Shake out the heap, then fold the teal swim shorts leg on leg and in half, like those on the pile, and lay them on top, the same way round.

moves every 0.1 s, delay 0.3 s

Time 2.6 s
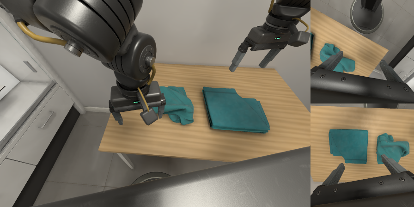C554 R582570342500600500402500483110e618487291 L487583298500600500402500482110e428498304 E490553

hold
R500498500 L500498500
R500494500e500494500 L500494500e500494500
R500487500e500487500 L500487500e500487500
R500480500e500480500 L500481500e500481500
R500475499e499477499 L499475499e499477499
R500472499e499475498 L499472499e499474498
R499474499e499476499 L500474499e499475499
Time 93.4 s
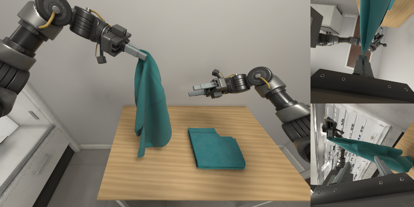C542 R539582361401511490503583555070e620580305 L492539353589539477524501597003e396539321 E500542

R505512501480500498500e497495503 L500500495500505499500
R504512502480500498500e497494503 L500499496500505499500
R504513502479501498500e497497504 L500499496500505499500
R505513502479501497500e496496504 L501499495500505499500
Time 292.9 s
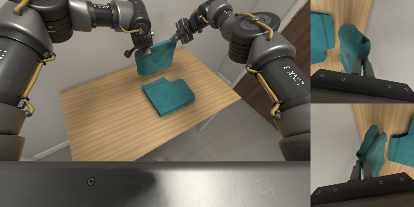C558 R523606426445573539537564433008e565548333 L483606404496573568463436567008e436531332 E500558

L500499499
hold
hold
hold
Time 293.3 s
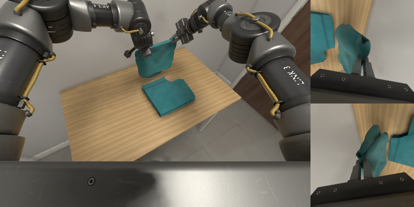C558 R523606426445573539537564433008e565548332 L483606404496574568463436567008e436531332 E500558

hold
hold
hold
hold
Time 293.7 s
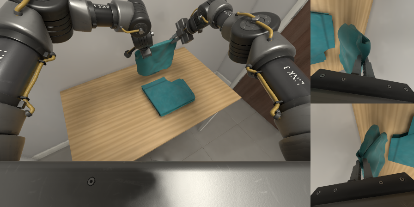C558 R523606426445573539537564433008e565548332 L484606404496574568463436567008e436531332 E500558

hold
hold
hold
hold
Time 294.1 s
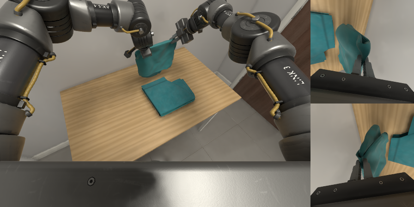C558 R523606426445573539537564433008e565548332 L484606404496574568463436567008e436531332 E500558

hold
hold
hold
hold
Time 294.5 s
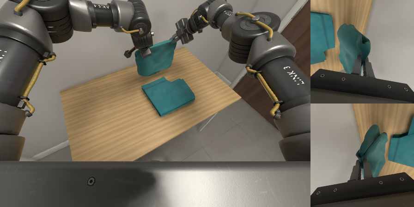C558 R523606426445573539537564433008e565548332 L484606404496574568463436567008e436531332 E500558

hold
hold
hold
hold
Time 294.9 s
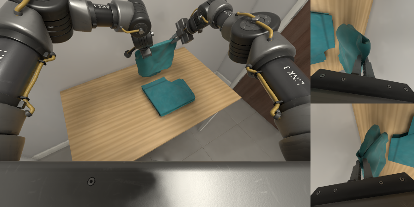C558 R523606426445573539537564433008e565548332 L484606404496574568463436567008e436531332 E500558

hold
hold
hold
R503508497 L502508496
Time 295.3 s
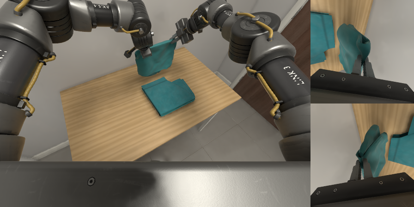C558 R523606426445573539537564433008e565548332 L484606404496574568463436567008e436531332 E500558

R505517493 L504517493
R506524491 L505523491
R507523492 L506522492
R506522492 L505522492e507511502
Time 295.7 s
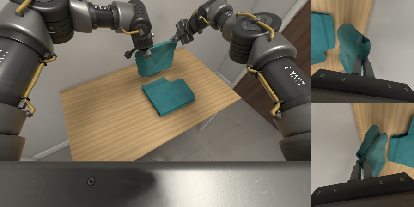C558 R523606426445573539538564433008e566548333 L484606404496574568463436567008e436531332 E500558

R505522491 L505522491
R507521488 L506520488501500500500
R509520485 L508519484
R510517484 L509518483
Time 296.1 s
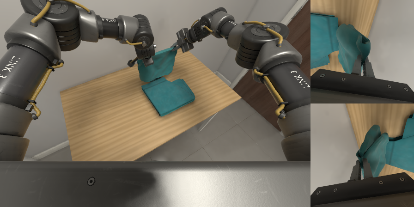C558 R525616423445573539537564433008e573553332 L486616401496574568463436567008e438537332 E500558

R510517482500500501500 L510518482
R511515481 L510515482
R511513480 L510513480
R511511480 L510511480
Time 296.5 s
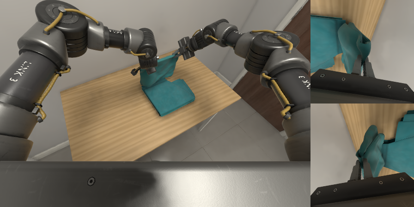C558 R529625417445573540537564433008e583558330 L489625395496573568463436567008e440542333 E500558

R511510481 L510511480
R512511480 L511511480e514505498
R512511480 L511510480e515505499
R512513480 L511512479
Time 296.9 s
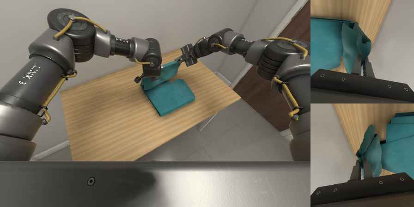C558 R533631409444573540537564433008e595561326 L493631387496573568463436567008e444546333 E500558

R512514480501500500500e521505489 L511515479501500501500
R511516479 L511517479
R512516479 L511516480
R512517479501500501500 L511516479
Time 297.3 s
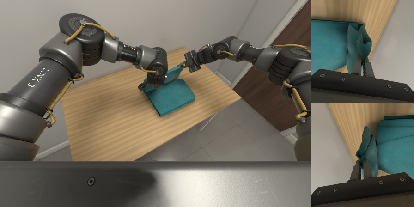C558 R537635402444573540537564433008e604563322 L498635379496573568463436567008e449549332 E500558

R511516481 L511515481501500500500
R508510487 L508510486
hold
hold
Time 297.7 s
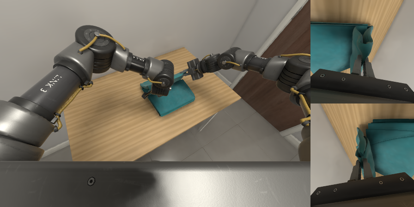C558 R542642394444572541536566434008e612567317 L502642372495573569463435566008e455555331 E500558

hold
hold
hold
hold
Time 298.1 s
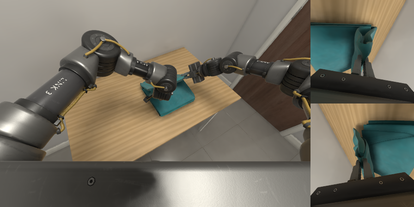C558 R543644391444572541536566434008e615569315 L503644369495572569463434566008e458558330 E500558

hold
hold
R503507493501499500500 L503507492
R508514485 L508515485501499501500
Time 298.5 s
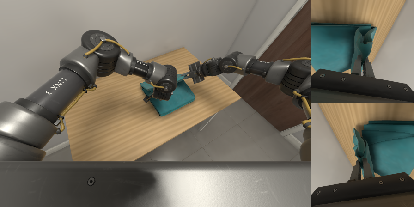C558 R543644391444572541536566434008e614569315 L503644369495572569463434566008e458558330 E500558

R512519480502499500500 L512519480502499501500
R512518480502500501500 L513518480
R512519480502500501500 L511519480502500501500
R510519480502500501500 L510519480e521516489
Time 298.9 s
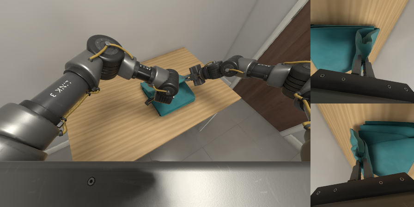C558 R545648388444572541537566435008e617570313 L506648366494572569463434565008e461560329 E500558

R509517482 L509517482502500501500
R509515483501500501500 L509515483
R509514484502500501500 L509514483502500501500
R509514484502500501500 L508513484
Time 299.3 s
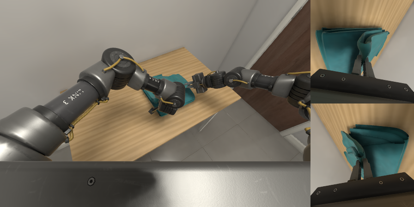C558 R549654381443570543536568436008e622575307 L509654359493570571464432564008e468568325 E500558

R508514485502500501500 L508514484502500501500
R508513485e507505491 L507513485
R505508490 L505509490
L503503495
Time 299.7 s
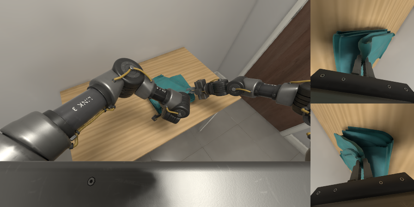C558 R553661374442569544535570438008e626579302 L513661352493569572465430563008e474574320 E500558

hold
R500500500500499500500
R500500500
hold
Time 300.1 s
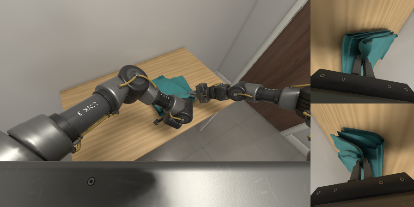C558 R554663371442568545535571438008e628580300 L515664349492568573465429562008e478578317 E500558

hold
R503501497 L500501499500501499500e494505501
R504502496500501501510 L500502499500502497510e489507503
R504502496 L500502499500502496503
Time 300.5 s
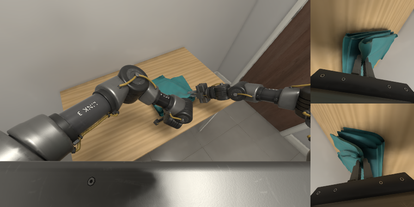C558 R554664371442568544535571438008e628580300 L515664349492568573465430562008e478578317 E500558

R502499499500500500514 L500500500499502497510
L500497501499502497500
R499497501500500500509 L499497501499502497517
R499497500 L498497501499502497500
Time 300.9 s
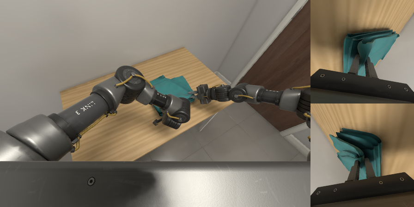C558 R556664370441567545534571438022e629581299 L515664349496568573464431563018e475579318 E500558

R499496500500500500509 L498497501499502497509
R500495500 L499497500498502497500
R500496500 L499497499498501497500
R501497498 L500498498499501497500
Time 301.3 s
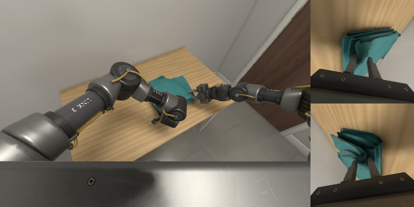C558 R556663370441568545534571438038e629580299 L515663349500570572464433565037e471577321 E500558

R501498496 L501498497499502497500e489502503
R502495494 L501495495499502497500
R503493493499500500503 L500492493499502497504
R504491493 L500491492499501497500
